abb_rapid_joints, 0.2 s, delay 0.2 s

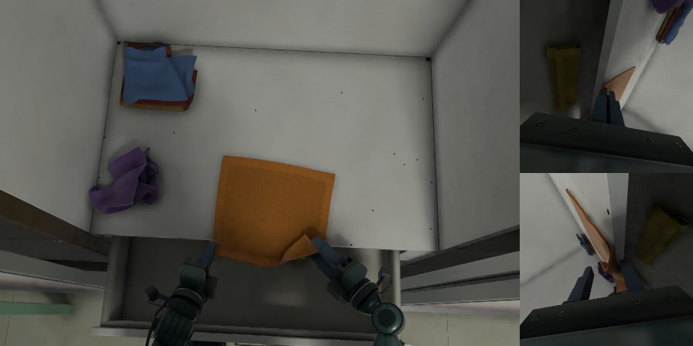R joints -24 -1 6 111 70 -51 27, 379 -115 809, 68 67 -31, -41 -1 -91, 48. L joints -28 12 -21 123 -10 -35 111, 368 115 808, 81 -24 -53, 54 0 84, 3. Torso joints 426. Base. Camera 237 15 1916, 27 0 -96, 5 -100 1
T_ROB_R: MoveAbsJ [-24.3,-1.4,5.7,111.1,70.5,-51.4,26.7], vmax, fine, tool0;
T_ROB_R: g_MoveTo 47.7;
T_ROB_L: MoveAbsJ [-28.0,12.1,-20.6,123.1,-10.1,-35.3,111.3], vmax, fine, tool0;
T_ROB_L: g_MoveTo 2.8;
Set_torso [426.2];
Set_base [0.0,0.0,0.0];

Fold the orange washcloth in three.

T_ROB_R: MoveAbsJ [-29.4,-2.9,2.5,113.0,71.4,-40.7,19.7], vmax, fine, tool0;
T_ROB_R: g_MoveTo 55.7;
T_ROB_L: MoveAbsJ [-28.0,12.2,-20.6,123.2,-10.1,-35.3,111.3], vmax, fine, tool0;
T_ROB_L: g_MoveTo 0.0;
Set_base [-0.2,0.0,0.0];
